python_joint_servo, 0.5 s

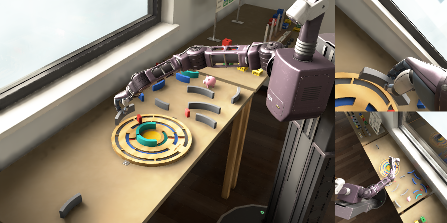R joints 73 41 -85 61 44 -65 78, 639 -349 896, 1 -1 -100, 70 -72 1, 9, tips 12 26 104, 20 47 106, 5 48 105, -9 33 53, -16 30 50. Torso joints 695. Base. Camera 798 1035 1847, -21 -80 -56, -97 23 3
arm.servo_j([1.268, 0.720, -1.491, 1.056, 0.770, -1.137, 1.360])
arm.gripper.move(0.009)
arm.move_thumb(0.012, 0.026, 0.104)
arm.move_index(0.020, 0.047, 0.106)
arm.move_middle(0.005, 0.048, 0.105)
arm.move_ring(-0.009, 0.033, 0.053)
arm.move_little(-0.016, 0.030, 0.050)
torso.move(0.695)
base.move(0.000, 0.000, 0.000)

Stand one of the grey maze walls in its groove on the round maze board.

arm.servo_j([1.266, 0.711, -1.490, 1.045, 0.767, -1.133, 1.360])
arm.gripper.move(0.000)
arm.move_thumb(0.014, 0.040, 0.100)
arm.move_index(0.019, 0.039, 0.103)
arm.move_middle(0.005, 0.042, 0.102)
arm.move_ring(-0.009, 0.033, 0.052)
